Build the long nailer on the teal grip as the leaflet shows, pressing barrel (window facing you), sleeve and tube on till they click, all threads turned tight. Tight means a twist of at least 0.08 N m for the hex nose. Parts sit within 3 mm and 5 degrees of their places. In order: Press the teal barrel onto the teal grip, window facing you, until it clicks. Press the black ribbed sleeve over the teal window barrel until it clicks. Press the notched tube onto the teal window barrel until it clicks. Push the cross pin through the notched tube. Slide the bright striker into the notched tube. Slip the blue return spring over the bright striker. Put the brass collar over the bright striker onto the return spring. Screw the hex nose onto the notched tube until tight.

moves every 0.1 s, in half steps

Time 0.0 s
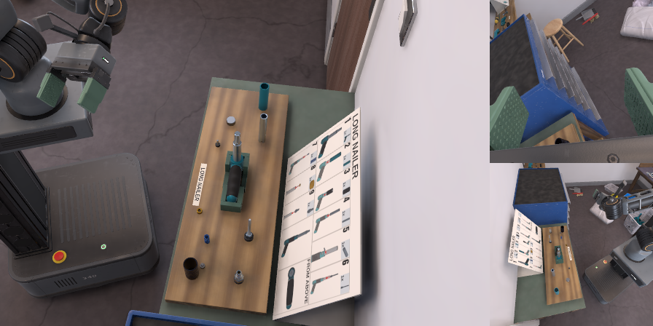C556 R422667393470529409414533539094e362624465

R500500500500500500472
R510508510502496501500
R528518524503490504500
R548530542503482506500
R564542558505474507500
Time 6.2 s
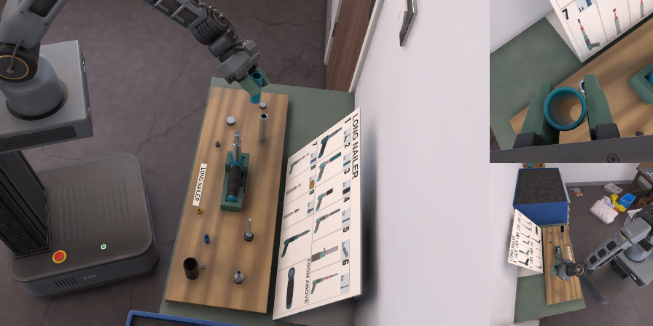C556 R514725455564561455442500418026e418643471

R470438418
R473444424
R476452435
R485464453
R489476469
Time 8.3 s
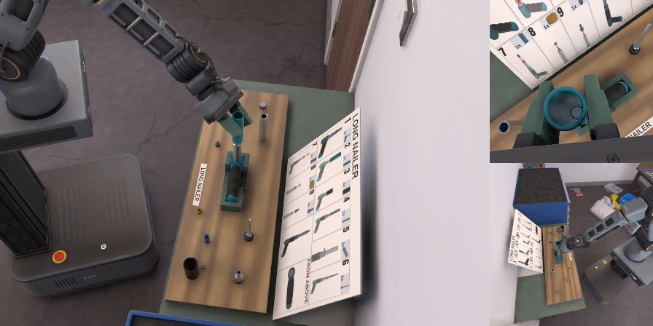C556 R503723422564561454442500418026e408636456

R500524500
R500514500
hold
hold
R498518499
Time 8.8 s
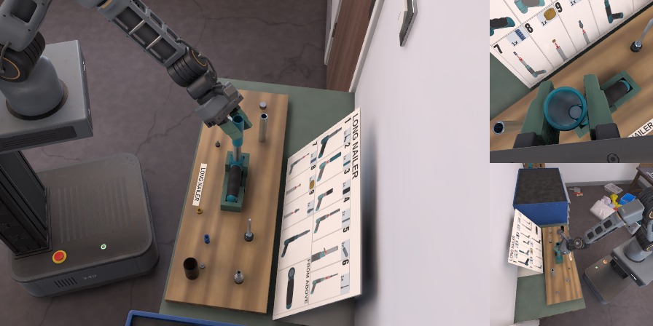C556 R503726422564561454442500418026e410638456

R500538500
R500554500
R499554502
R497552501
R500552500502500501500
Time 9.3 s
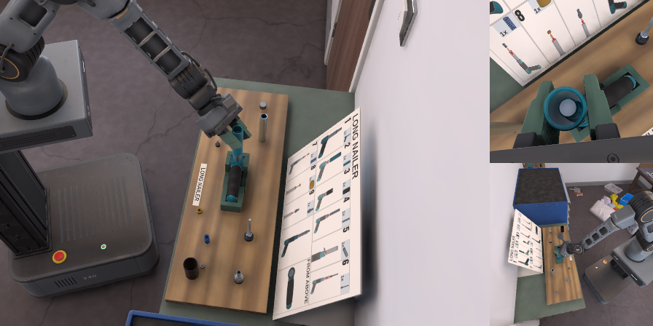C556 R503737422565560454442500419026e417642455

R500556500
R503548499
R500534500
R501530498
R501524498
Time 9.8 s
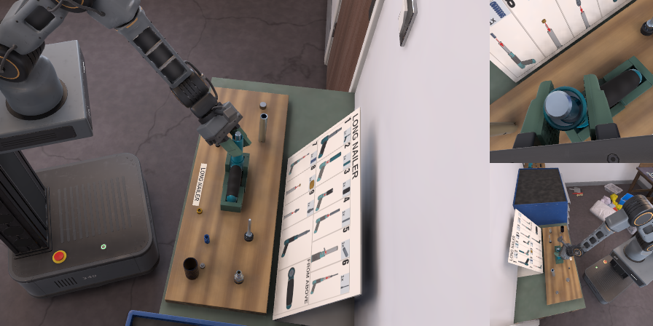C556 R503744422565561454442500419026e421646454

R501518498
hold
hold
R500510500
R499504502501500503519
R497502501
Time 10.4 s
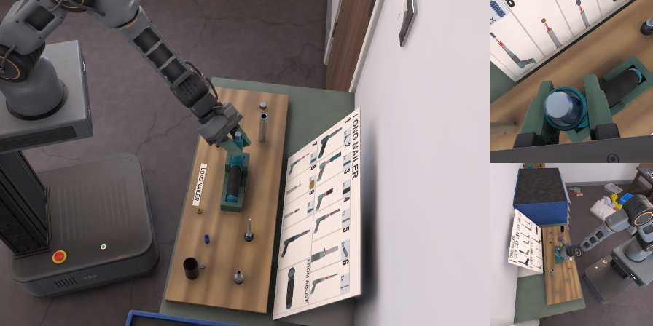C556 R503744422564561454442500419026e421646454

hold
hold
hold
hold
hold
hold
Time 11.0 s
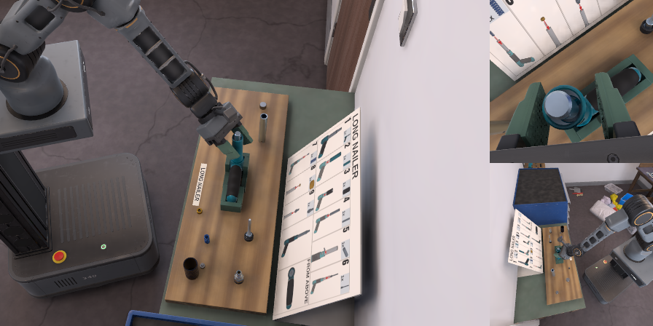C556 R503744422564562454442500419045e421646454

R481500515500500500511
R456500526
R431500517501504498500
R416504491500510500500
R419508452500516500500
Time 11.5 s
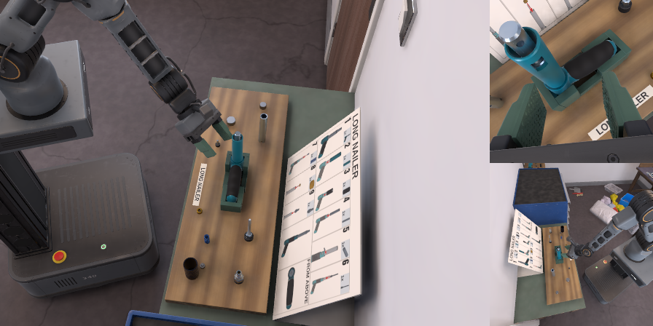C556 R487744423562562452438500421056e415641456

R430510419500518500500
R444512399500520500500
R453512395500520500500
R463510393500518500500
R472510389500518500500
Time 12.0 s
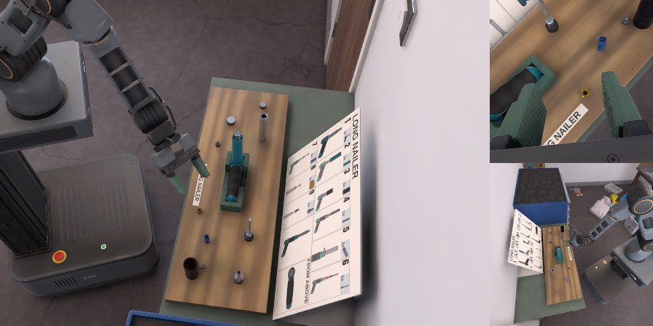C556 R474747396553562442426501433056e412642444

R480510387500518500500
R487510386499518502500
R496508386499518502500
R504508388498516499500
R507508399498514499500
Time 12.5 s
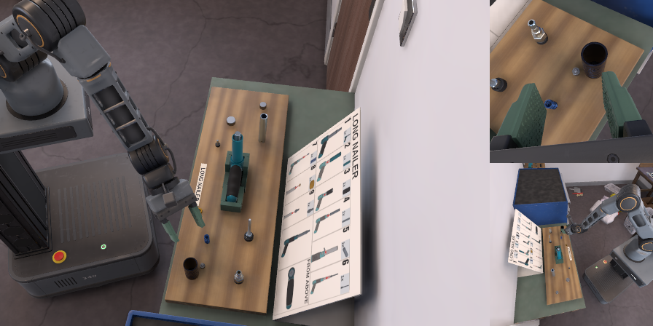C556 R473750366543562434416500445056e413649429

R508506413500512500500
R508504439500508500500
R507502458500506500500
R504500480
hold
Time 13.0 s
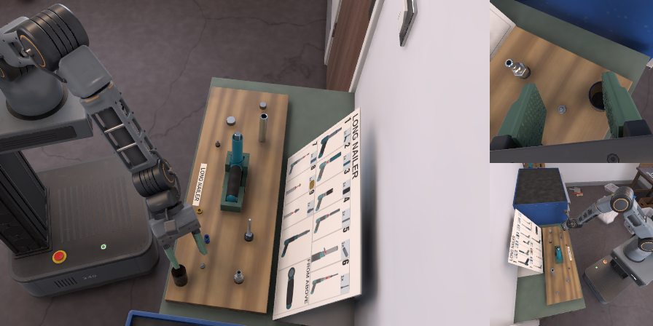C556 R474750353539562432413500451056e414655423

hold
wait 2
R483500493500506500500
R467502485500512500500
R464500483500512500500
R473500487500510500500
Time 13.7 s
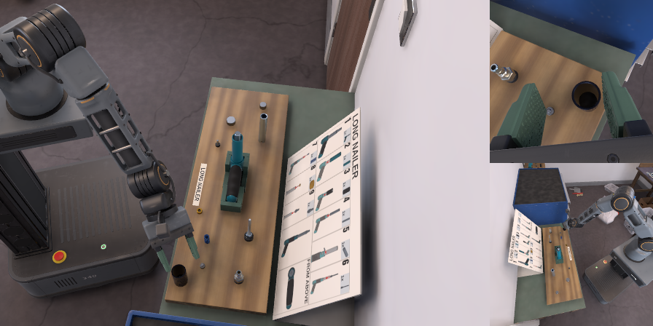C556 R470751351535562430411500455056e413654422

R485500494
hold
hold
R500500500
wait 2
R502520496500500500493
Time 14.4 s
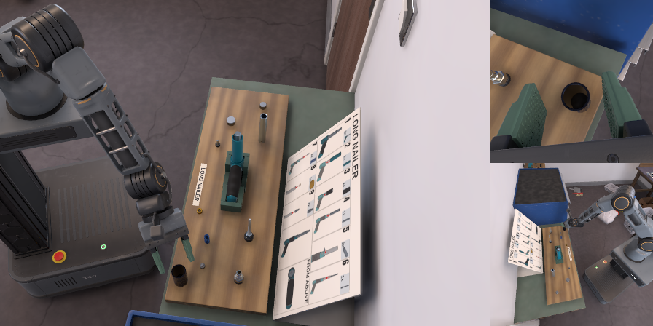C556 R467751350533562429409500458056e412654421

R504540493
R504552489
R504548489
R504538493
R502528496
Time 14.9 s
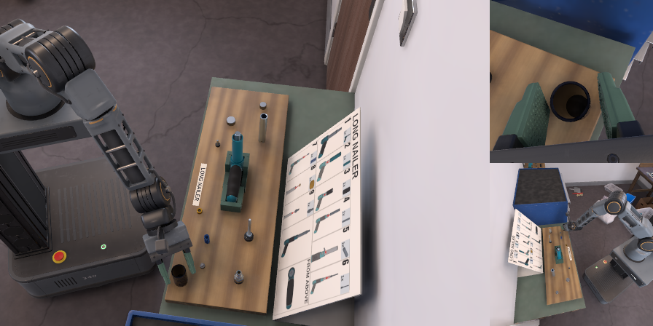C556 R468763347533562429409500458049e416663417

R501514498
hold
hold
R500498500500500500460
R500500500500500500460
R500500500500500500460
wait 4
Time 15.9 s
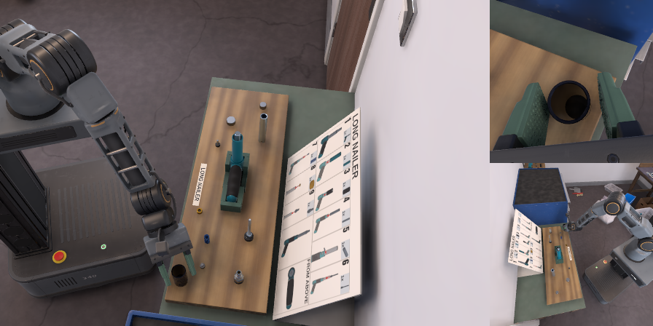C556 R468764347533562429409500458049e417664416

hold
R500500500500500500460
R500500500500500500467
hold
hold
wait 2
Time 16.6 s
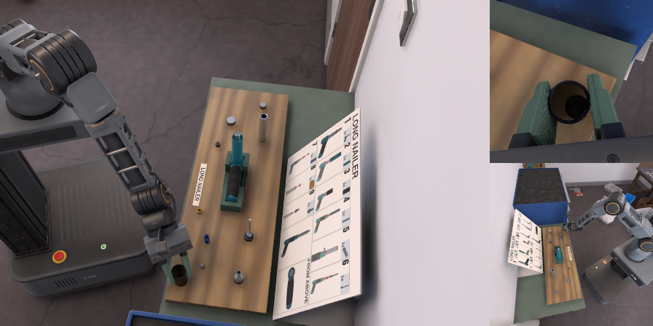C556 R468764347533562429409500458032e417664416

R500478500
R503454506
R510442535500496500500
R518444567500490500500
R524446586500486500500
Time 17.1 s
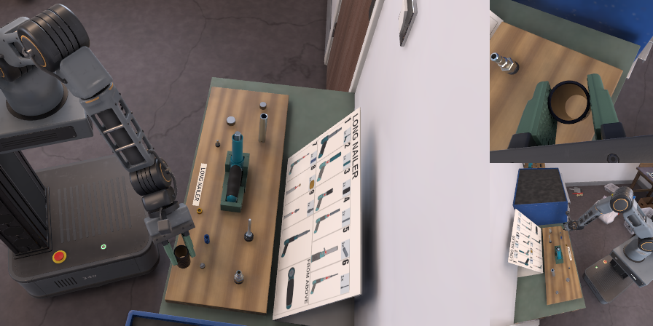C556 R471752357536562430411500454032e414655423

R526448594500486500500
R527452597500486500500
R527452597500484500500
R527452597500484500500
R527452597500484500500
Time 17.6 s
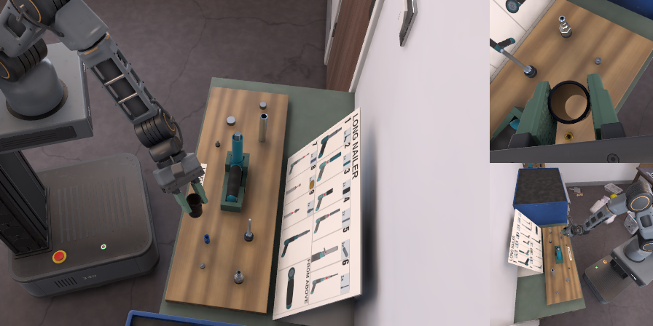C556 R478739383546561436419500442032e410642438

R527452597500486500500
R527452597502486501500
R527452597502484501500
R529452598500484500500
R527452597500486500500
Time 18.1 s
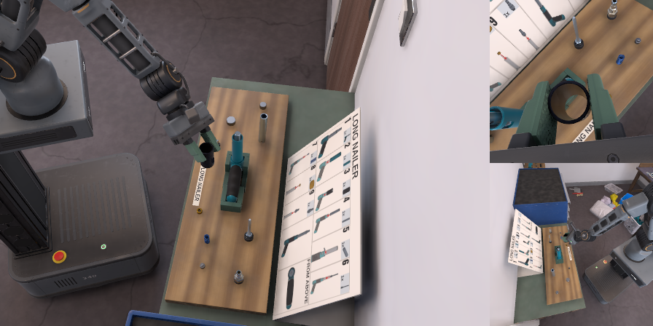C556 R485726409554561443427500431032e403634452

R527452597500486500500
R524458586500486500500
R520464572502488501500
R515472552502492501500
R510482535500494500500
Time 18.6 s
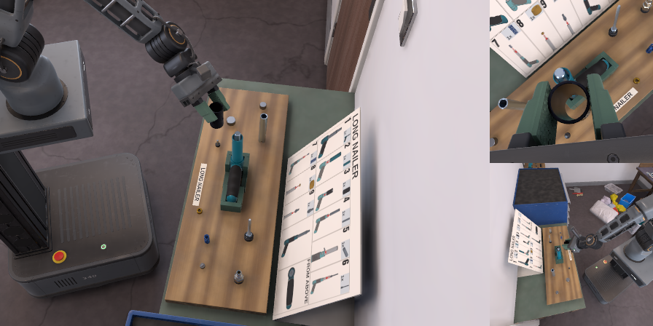C556 R490716428559562449434500424032e396630460

R507492517
R503498506
hold
hold
R515504490
R532508479
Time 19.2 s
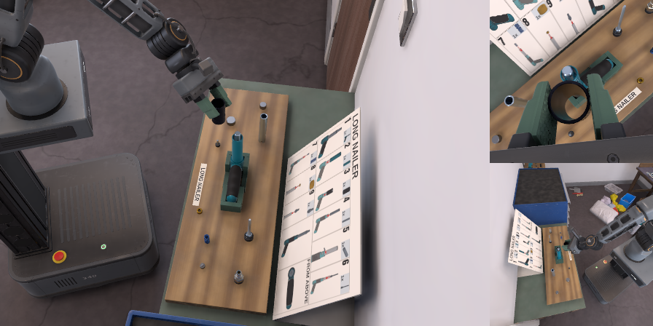C556 R491715429560562449435500424032e397630461

R547512473
R549512472
R537518477
R523522487
R509524496
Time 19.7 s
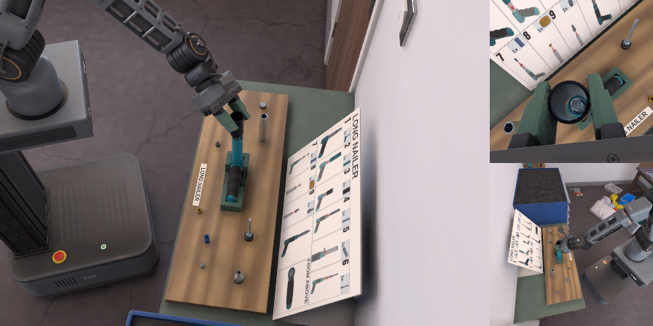C556 R502720423560562449435500424032e407635458

R501524498
R499524497
R500522500
hold
R500504500
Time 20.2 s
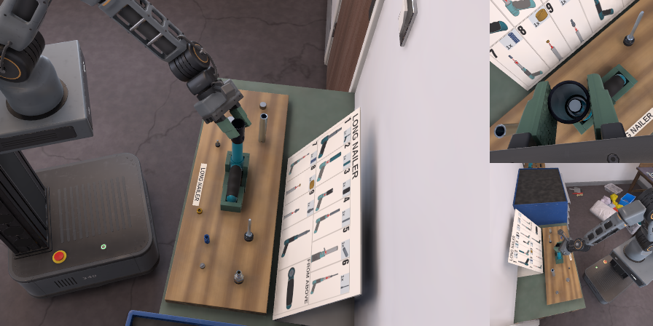C556 R502725423560562449435500424032e411638457

hold
hold
R500522500
R500544500
R500560500
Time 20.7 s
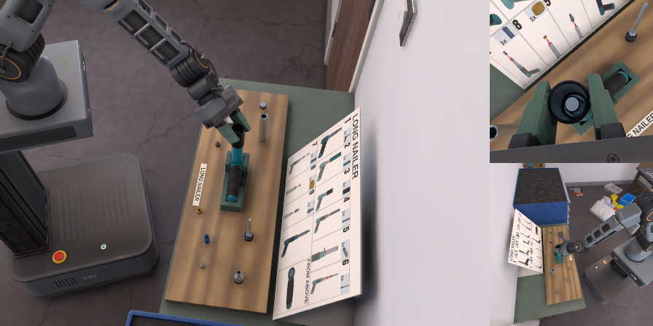C556 R502732423560562449435500424032e413639457

R499564502
R499562502
R500558500
R500544500
R500532500
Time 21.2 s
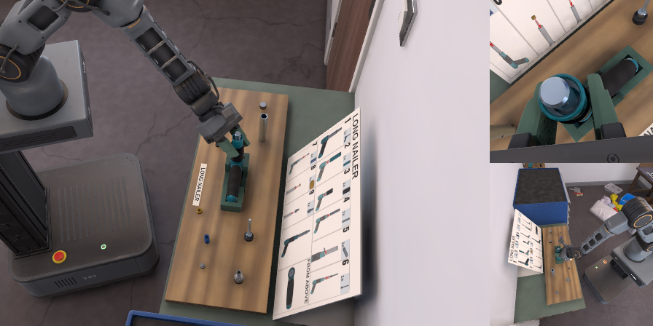C556 R502746423560562449435500424032e422647456

R501522498
R501520498
R504520497500500500500
hold
hold
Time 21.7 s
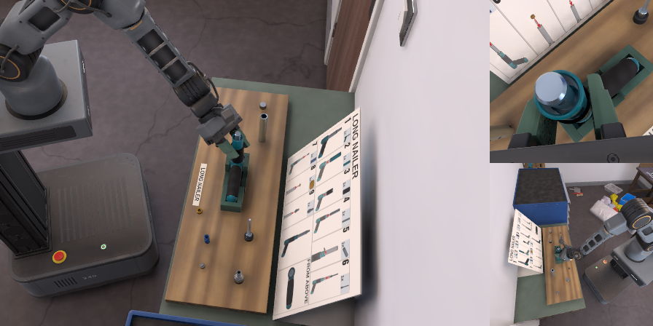C556 R502747423560561448435500424032e423648456

R501512498
R500504500502500501519
hold
R500502500
hold
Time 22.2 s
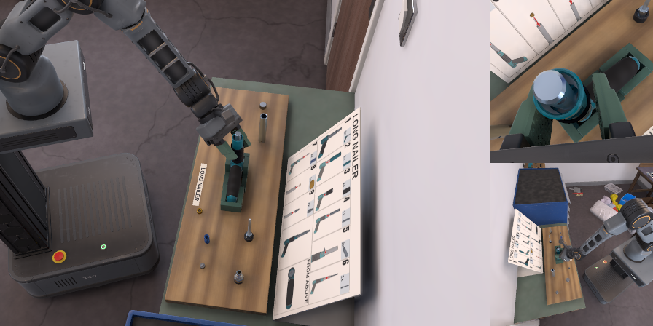C556 R502748423560561449435500424045e423648456

R500498500
hold
hold
hold
R487486511
R470470525
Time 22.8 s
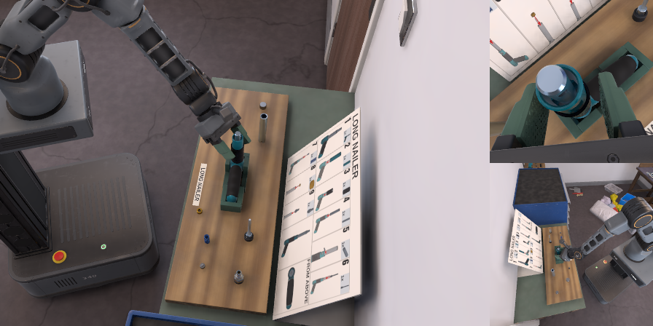C556 R501746424560561449435500424051e422647456

R456454540
R456446551499500502493
R492458561
R536478567
R570498563
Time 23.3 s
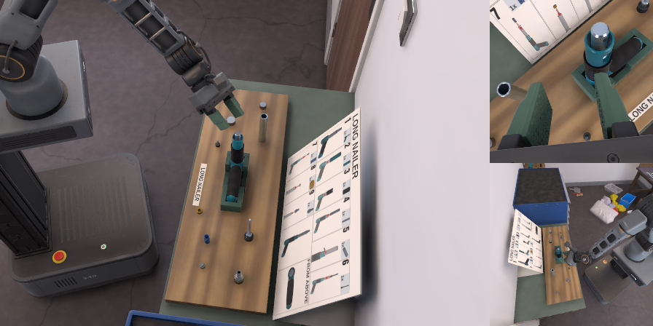C556 R499736440560561449435500424044e414640464

R583508557
R577512547
R565510540
R550506529
R532504520
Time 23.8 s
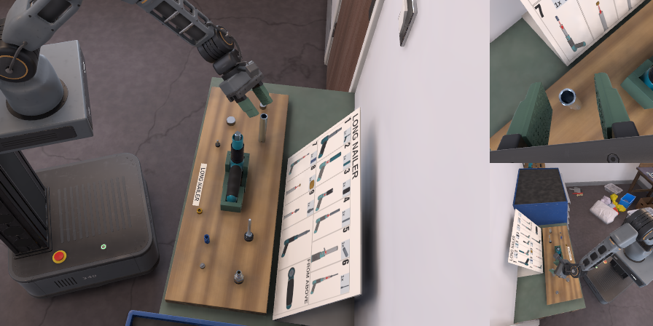C556 R515738450560562448435499424044e424649470

R516502509
hold
hold
R504520497500500500493
R507542495
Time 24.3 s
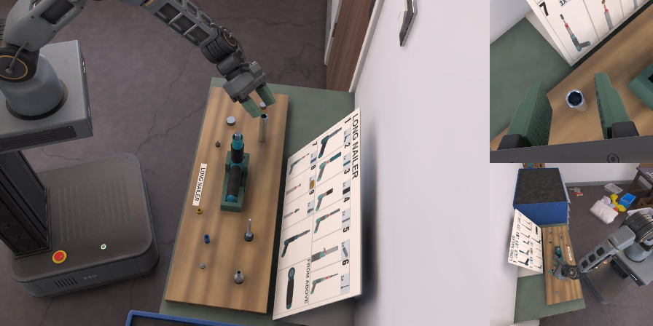C556 R518741451560562449435499424044e426651470

R509560491
R509562491
R508554493
R506540497501498498500
R502530496
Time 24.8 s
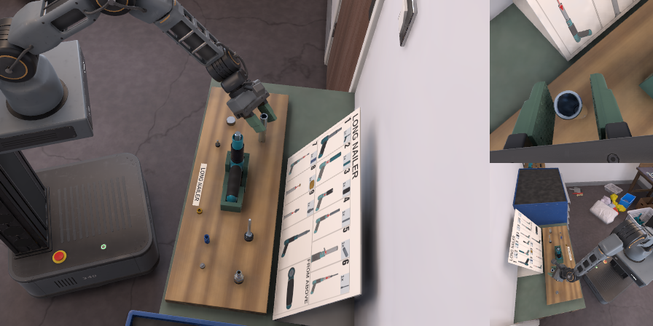C556 R520755449560561449435500424037e433661470

R502524496
R504516497
hold
hold
R499498502500500500463
hold
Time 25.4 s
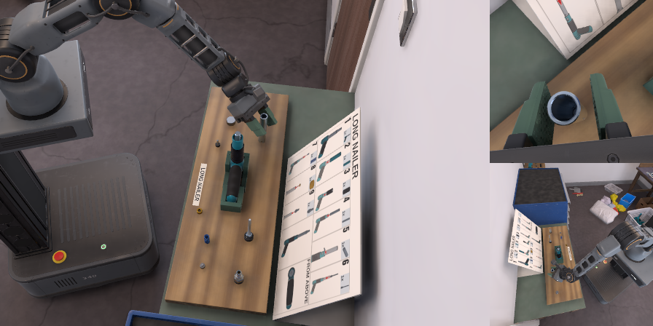C556 R521757449560561449435500424037e435663469

R500500500
hold
hold
hold
hold
hold
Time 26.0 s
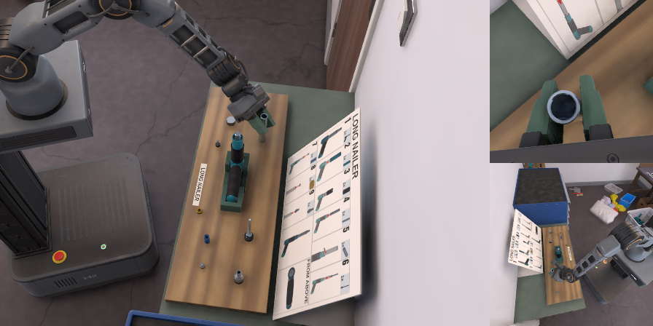C556 R521757449560561449435500424020e435663469

R500480500
R500458500
R500440500
R500434500
R497430496
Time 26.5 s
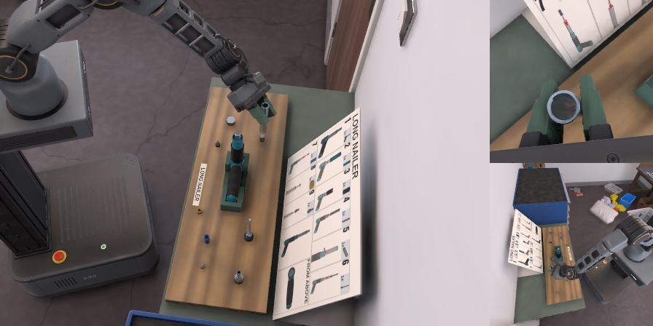C556 R520744449560561449436500424020e430656469

R492426489
R484420475
R474414463
R469410456
R468414455
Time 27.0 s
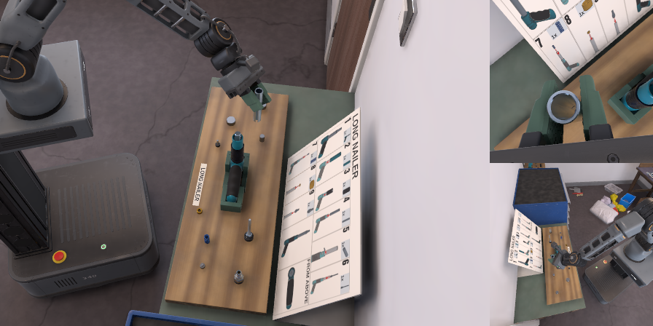C556 R515722440561561449436500424020e418643465

R470422459
R476434464
R482452474
R487470482
R495484493
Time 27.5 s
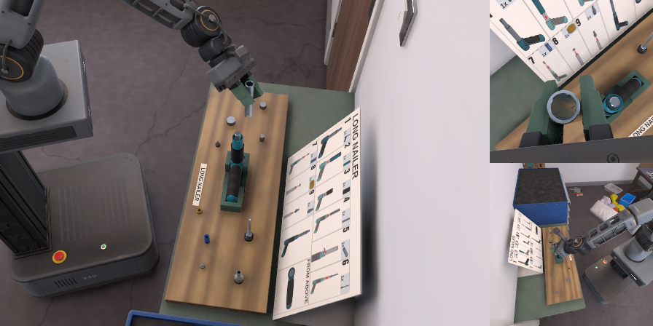C556 R509709433560561449435500424020e407635462

R499494497
hold
hold
R491502484
R481506464
R473510453
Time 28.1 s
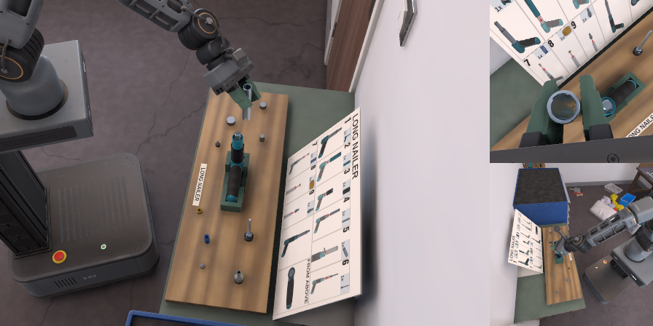C556 R507709429561561449435500424020e405634460

R473512453
R481514467501500503500
R491516484
R496520495500502500500
R498520499
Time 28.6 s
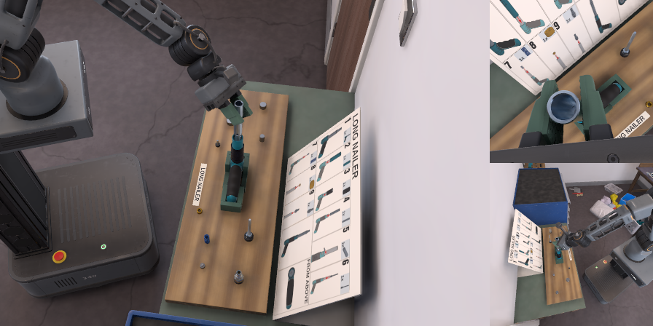C556 R503713422560562449435500424020e405634458

R500520500
R500520500
R500520500
R499522502
R499522502
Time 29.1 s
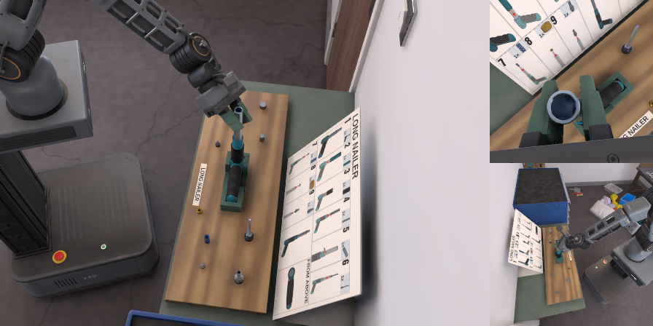C556 R503719422560562449435500424020e408636457

R500518500
R500510500
hold
hold
R500506500
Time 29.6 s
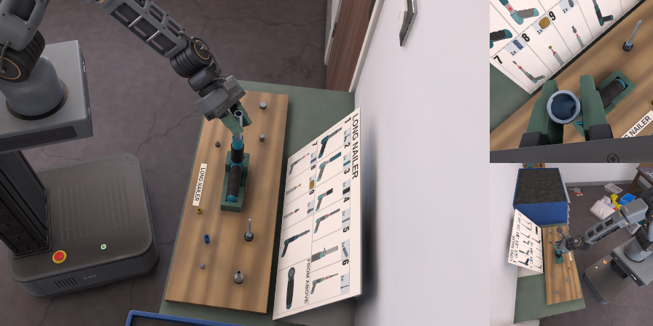C556 R503721422560562449435500424020e409637457

R501512498
R501516498
R501520498
hold
hold
R501510498
